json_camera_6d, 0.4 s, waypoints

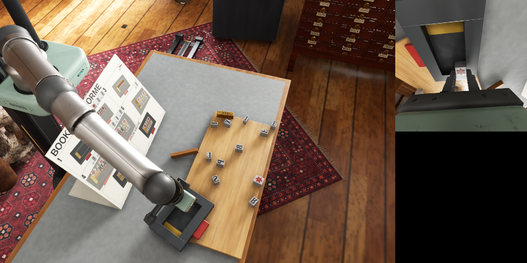R -37 206 939, 24 31 92, -81 -46 37, 25. Base. Camera 927, -3 -59 -80
{"arm": {"position": [-0.037, 0.206, 0.939], "rotation": [-0.538, 0.831, -0.141, -0.807, -0.460, 0.371], "gripper": 0.025}, "base": [0.000, 0.000, 0.000]}

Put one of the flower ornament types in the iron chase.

{"arm": {"position": [-0.037, 0.207, 0.940], "rotation": [-0.538, 0.832, -0.140, -0.807, -0.460, 0.371], "gripper": 0.040}, "base": [0.000, 0.000, 0.000]}
